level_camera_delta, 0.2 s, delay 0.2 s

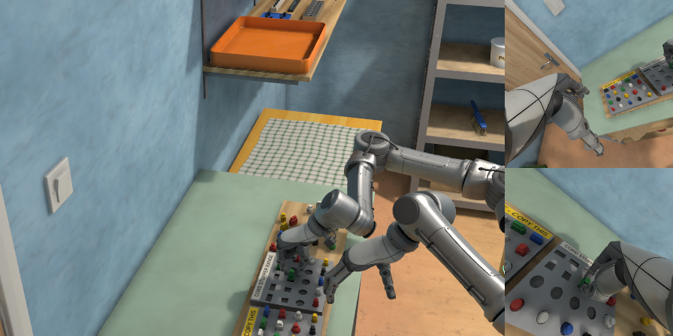R 109 1109 1371, 1 100 -1, -97 1 24, 4, tips 16 36 134, 18 63 135, 7 48 68, -11 46 60. L 224 886 1033, 0 100 0, 100 0 -2, 104, tips 9 10 133, 25 -112 135, 6 -113 135, -11 -113 131. Base. Camera 1164, 0 50 86, 100 -1 0

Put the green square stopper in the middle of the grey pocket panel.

R500501502497505498497t501511496i502489496m500500500r500500500 L500500500 B500500500
